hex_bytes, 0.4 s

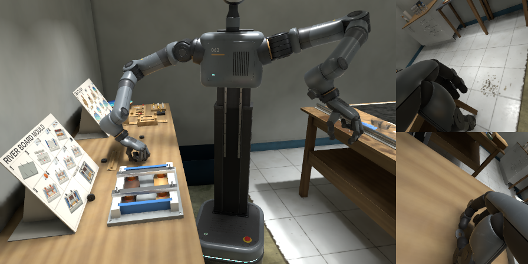R -283 591 1162, 0 100 0, 100 0 -8, 4, tips 17 31 107, 25 59 109, 6 44 68, -13 41 60. L 480 374 886, 0 100 0, -84 0 55, 39, tips 17 -19 124, 26 -75 125, 6 -74 125, -13 -40 66. Base. Camera 590, -1 36 93, 100 2 0

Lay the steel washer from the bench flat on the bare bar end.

7EC7FF58C800800800FFF81080C80080C7F580680080E7ED7FF80C7F6800800800800800800974800800800800800800800800800800800800800800800
